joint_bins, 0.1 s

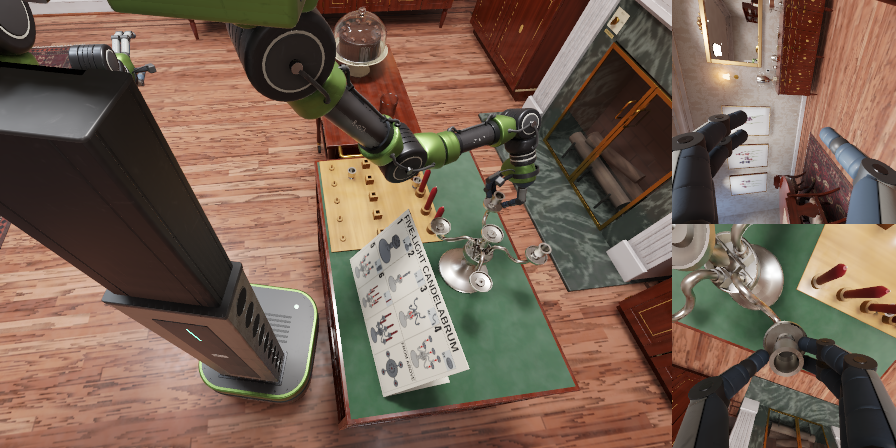R joints 60 32 60 -39 -85 -104, 309 -763 1018, -2 4 -100, 72 69 1, 32, tips 0 -25 145, 12 24 147, -12 23 147. L joints 14 -19 140 0 -81 0, 502 325 1233, 95 24 -18, -17 -4 -98, 80, tips 0 49 146, 12 -48 147, -12 -48 147. Torso joints 824. Base. Camera -347 -345 1817, 53 5 -85, 12 -99 2

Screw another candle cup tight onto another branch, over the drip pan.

128 128 128 127 128 129 50 128 132 127 128 125 127 128 125 127 128 128 128 128 128 128 162 128 128 128 128 128 128 128 128 128 128 128 128 128
